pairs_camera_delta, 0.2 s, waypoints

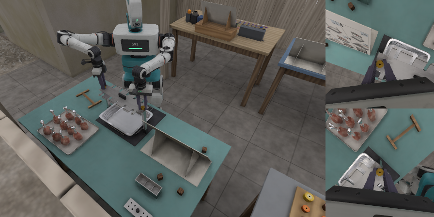R -412 -156 1361, 1 71 70, 3 -70 71, 25. L -123 -6 1207, 1 71 70, -100 -7 7, 26. Base. Camera 1091, -1 -71 -70

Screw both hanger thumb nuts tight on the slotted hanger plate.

R: position x=-1 y=+1 z=-1 rotation rx=+0.1 ry=+7.1 rz=+7.0 grip=-25 | L: position x=+1 y=+0 z=+0 rotation rx=+0.1 ry=+7.5 rz=+7.4 grip=-26 | base forward=+0 left=+0 turn_left=+0.0
